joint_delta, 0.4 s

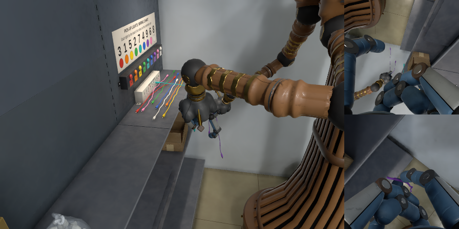R joints 92 47 -131 103 -3 -70 -123, 541 -459 738, 42 -42 -80, -88 0 -47, 0, tips 0 27 138, 9 0 178, 0 -24 95, -10 0 177. L joints 84 84 -96 120 101 -74 -87, 525 356 1121, 0 -39 -92, 52 79 -33, 0, tips 0 -27 137, 54 0 179, 0 22 91, -55 0 179. Torso joints 477. Base. Camera 399 1190 1641, 24 -84 -48, -97 -24 -5

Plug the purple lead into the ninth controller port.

R499496499491497505501500t500507487i494500497m500500510r506500497 L501496494499495502498500t500493485i500500500m500499510r500500500 T542 B500500500
